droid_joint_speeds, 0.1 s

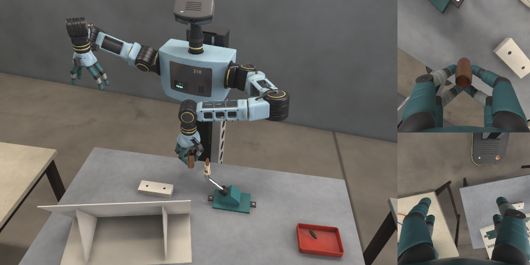R joints 152 70 -116 108 -60 115 129, 363 -333 326, 0 0 -100, 0 100 0, 112, tips 19 -66 131, 19 66 131, -19 66 131, -19 -66 131. L joints 103 40 -100 115 -82 84 34, 408 108 104, 0 0 -100, 77 -64 0, 20, tips 18 18 131, 19 -18 131, -19 -6 127, -19 6 127. Torso joints 670. Base. Camera 1244 455 972, -73 -27 -63, -35 94 1

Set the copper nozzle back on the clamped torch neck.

[0.01, -0.02, 0.01, -0.03, 0.01, 0.01, -0.01, 0.00, 0.000, 0.000, 0.000, 0.000, 0.000, 0.000, 0.000, 0.000, 0.000, 0.000, 0.000, 0.000, 0.48, -0.14, 0.12, -0.41, 0.59, 0.35, 1.92, 0.95, -0.002, 0.010, 0.010, 0.000, -0.021, 0.011, 0.000, -0.010, 0.012, 0.000, 0.012, 0.011, -0.009, 0.000, 0.000, 0.00]
